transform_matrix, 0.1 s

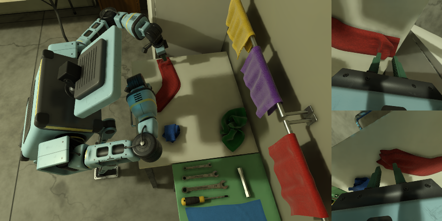R 452 6 178, 25 -6 -97, 23 97 0, 33. L 567 311 178, 25 3 -97, -10 100 1, 32. Base. Camera 445 -549 1212, 6 44 -90, 99 -16 -1
right matrix: -0.941 0.229 0.249 0.452 0.222 0.973 -0.056 0.006 -0.255 0.002 -0.967 0.178; gripper: 0.033
left matrix: -0.964 -0.099 0.247 0.567 -0.094 0.995 0.032 0.311 -0.249 0.008 -0.968 0.178; gripper: 0.032
base: 0.000 0.000 0.000

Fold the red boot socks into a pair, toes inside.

right matrix: -0.913 0.363 0.184 0.451 0.359 0.932 -0.056 0.005 -0.192 0.015 -0.981 0.177
left matrix: -0.978 -0.098 0.186 0.568 -0.096 0.995 0.020 0.312 -0.187 0.002 -0.982 0.179
